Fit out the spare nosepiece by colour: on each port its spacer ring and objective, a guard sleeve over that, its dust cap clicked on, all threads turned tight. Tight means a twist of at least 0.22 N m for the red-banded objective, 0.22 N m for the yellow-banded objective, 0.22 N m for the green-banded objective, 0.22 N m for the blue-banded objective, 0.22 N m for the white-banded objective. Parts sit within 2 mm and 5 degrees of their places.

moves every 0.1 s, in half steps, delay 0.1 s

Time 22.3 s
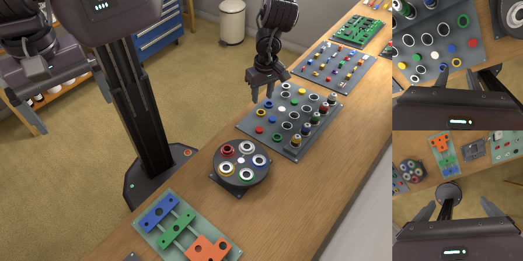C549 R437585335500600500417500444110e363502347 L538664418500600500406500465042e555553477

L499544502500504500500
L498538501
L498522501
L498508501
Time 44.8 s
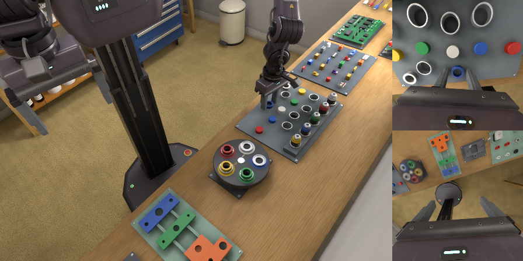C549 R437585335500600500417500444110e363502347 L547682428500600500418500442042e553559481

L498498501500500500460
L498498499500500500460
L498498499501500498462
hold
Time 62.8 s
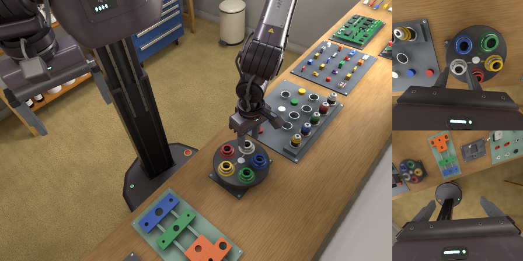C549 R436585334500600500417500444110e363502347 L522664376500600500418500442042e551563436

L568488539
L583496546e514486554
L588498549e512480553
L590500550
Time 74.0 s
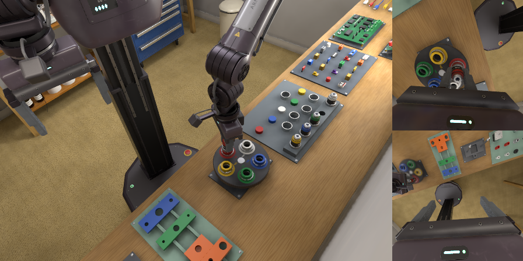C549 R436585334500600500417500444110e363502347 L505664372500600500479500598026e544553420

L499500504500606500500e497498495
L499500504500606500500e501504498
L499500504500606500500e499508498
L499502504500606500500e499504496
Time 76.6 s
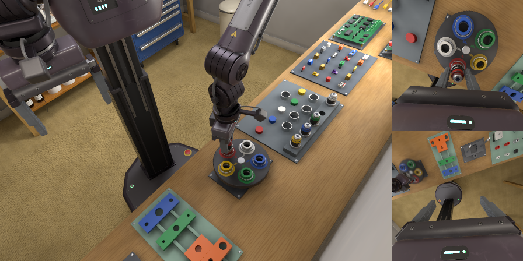C549 R436585334500600500417500444110e363502347 L506665372500600500461500408036e541547416

L501500502498412499500
L499500502499400498500
L499498504500394500500
L499498502500394500500
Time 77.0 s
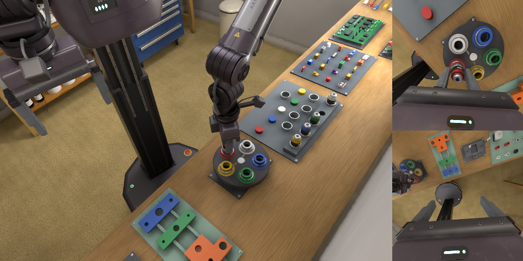C549 R436585334500600500417500444110e363502347 L506665372500600500524500403036e543552419

L499500502500394500500
L499500502500394500500
L499500502500394500500
L499498502500394500500
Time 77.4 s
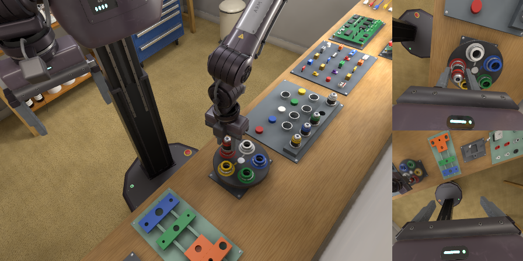C549 R436585334500600500417500444110e363502347 L506665372500600500587500451036e545559423

L499498502500392500500
L499500502498392499500e502518509
L501500502498394499500
L499498502500394500500
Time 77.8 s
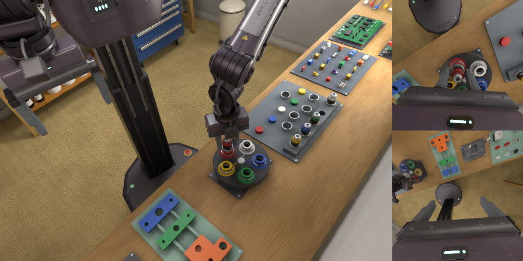C549 R436585334500600500417500444110e363502347 L506665372500600500595500531036e546564426

L499498502500394500500
L499500502500394500500
L499500504500394500500e497516503
L499498504500394500500e497500495
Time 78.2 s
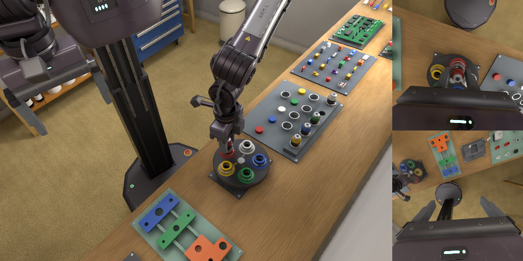C549 R436585334500600500417500444110e363502347 L506665372500600500542500591036e546570428

L498498501500392500500
L498498501500392500500e499496496
L499500502500394500500
L500498500500394500500e499496496
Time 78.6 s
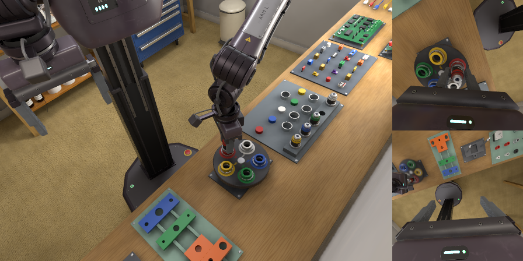C549 R436585334500600500417500444110e363502347 L505665372500600500461500592036e546570428

L499500504500392500500e499496496
L499498502500394500500e499500498
L499500504500394500500e499500498
L499498504500392500500
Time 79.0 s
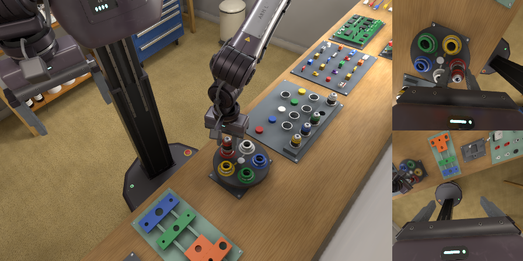C549 R436585334500600500417500444110e363502347 L505665372500600500406500535036e546570428

L499498502500394500500e498516506
L499500502500398500463
L499498502500426500500
L501498502500460500500
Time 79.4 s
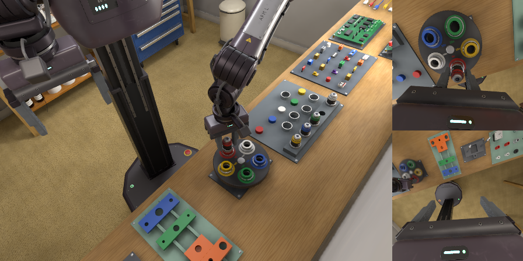C549 R436585334500600500417500444110e363502347 L505665372500600500410500456036e545573429

L501500502498484499500
hold
L499500502500500500500
hold
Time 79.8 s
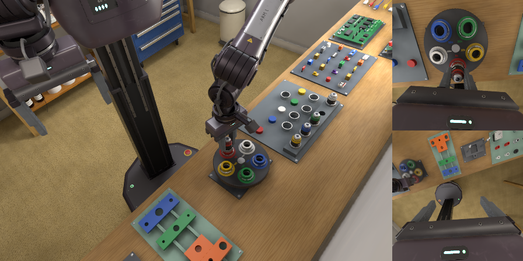C549 R436585334500600500417500444110e363502347 L506665372500600500420500440027e545574430

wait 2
L499500502500532500500
L499500502500566500500e501478488
L499500502500588500500e502458478
L499500502500600500500
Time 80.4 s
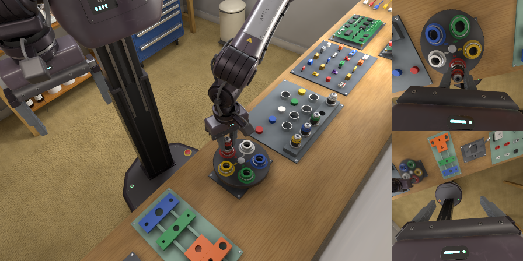C549 R436585335500600500417500444110e363502347 L506665372500600500408500462027e545572429

L499500502500604500500e500470485
L499500502500606500500
L499500502500606500500
L499500502500606500500
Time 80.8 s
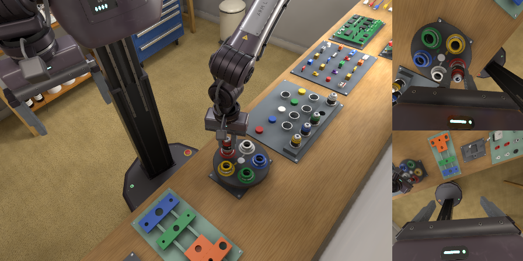C549 R436585334500600500417500444110e363502347 L506665372500600500408500539027e546564426

L499500502500606500500
L499500502500606500500
L499500502500606500500
L499500502500606500500
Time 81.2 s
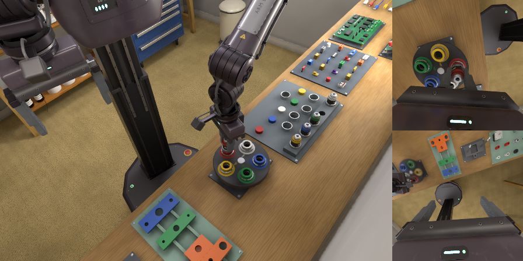C549 R436585335500600500417500444110e363502347 L506665372500600500466500594027e545560424

L499500502500606500500
L499500502500600500500e492470483
L499500502500576500500
L499500502500550500500
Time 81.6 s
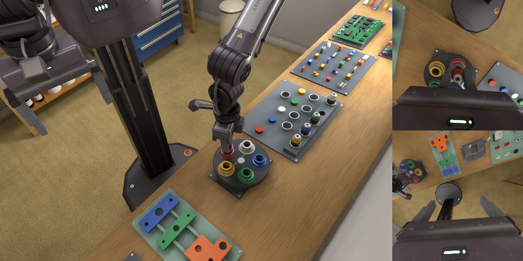C549 R436585335500600500417500444110e363502347 L506665372500600500543500590027e544554421

L499500502500538500500
L499500502500534500500
L499500502500534500500
L499500502500536500500
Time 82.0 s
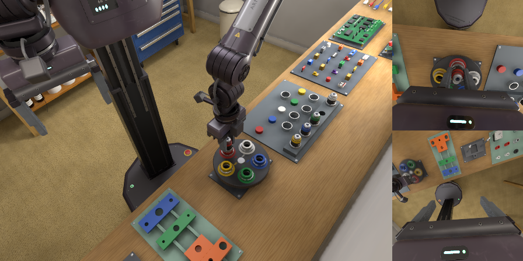C549 R436585334500600500417500444110e363502347 L506665372500600500571500571027e543552419

L499500502500536500500
L499500502500534500500
L499500502500534500500
L499500502500534500500e499502496
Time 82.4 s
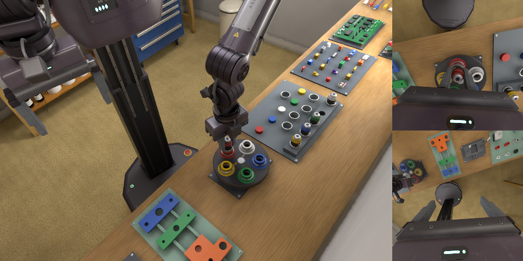C549 R436585335500600500417500444110e363502347 L506665372500600500587500549027e543550418

L499500502500534500500e500510500
Re507500498 L499500502500540500500e501512502
L499500502500566500500
L499500502500586500500e499498496
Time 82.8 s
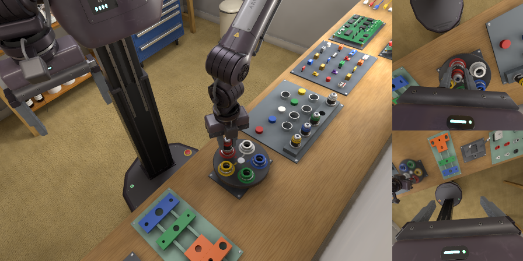C549 R436585335500600500417500444110e363502347 L506665372500600500598500522027e543551419

L499500502500572500500
L499500502500550500500
L499500502500538500500e497498495
L499500502500534500500e502510501
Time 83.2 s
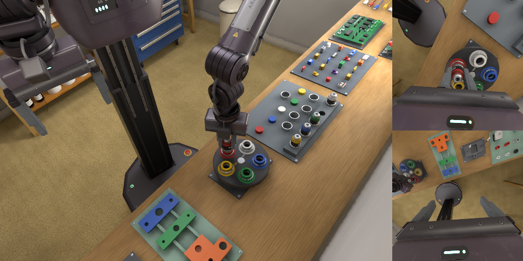C549 R436585334500600500417500444110e363503347 L506665372500600500595500470027e542549418

L499500502500534500500e503514503
L499500502500540500500
Re505500497 L499500502500566500500e499500498
Re505498495 L499500502500588500500e499500498
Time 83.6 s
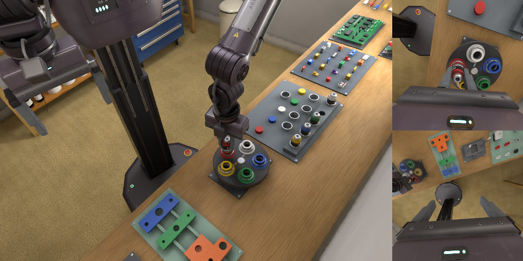C549 R436585335500600500417500444110e363503347 L506665372500600500583500444027e543551418

L499500502500572500500
L499500502500548500500e501502498
Re505502497 L499500502500538500500e503512505
L499500502500536500500
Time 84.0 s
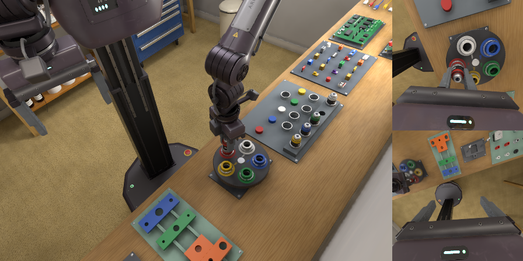C549 R436585334500600500417500444110e363503347 L506665372500600500543500410027e543550418

L499500502500534500500
L499500502500540500500
L499500502500566500500
L499500502500586500510
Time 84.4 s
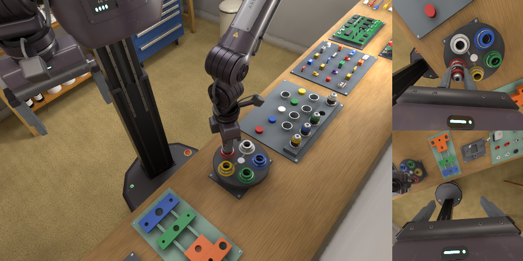C549 R436585335500600500417500444110e363503347 L506665372500600500515500401027e542550418

L499500504500568500500
L499500504500540500500
L499500502500518500500
hold
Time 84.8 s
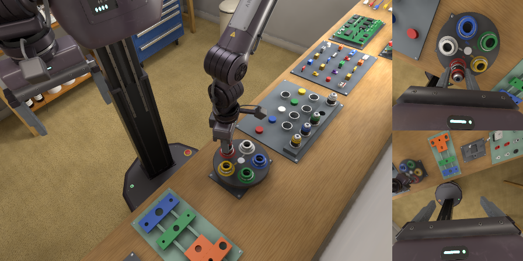C549 R436585334500600500417500444110e363503347 L506665372500600500466500406037e541546416

hold
L499498504
hold
L499498502
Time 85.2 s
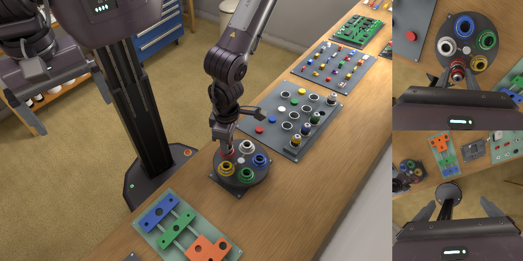C549 R436585334500600500417500444110e363503347 L505665372500600500464500407037e540546416

hold
hold
L499498502500468500500
L499498502500434500500
L499500504500412500500
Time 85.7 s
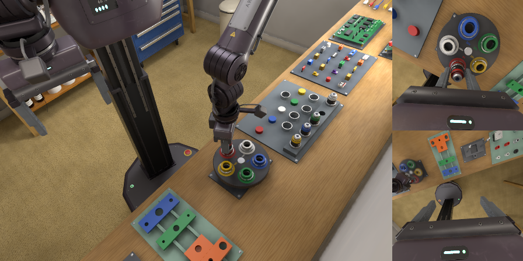C549 R436585334500600500417500444110e363503347 L505665372500600500481500402037e541547416

L501500504500400500500
L501500502498396499500
L499500502498394499500
L499498502500392500500
